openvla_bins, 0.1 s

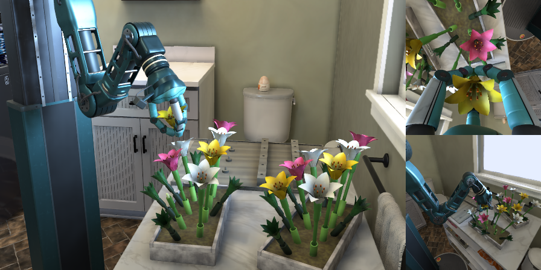R -65 -12 1080, 23 86 45, -46 -31 83, 7, tips 0 -10 152, 10 6 151, -12 7 152. Base. Camera 585, 0 -95 -32

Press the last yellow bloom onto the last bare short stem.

124 138 113 132 133 126 65 128 130 126 126 126 124 130 126 124 128 128 128
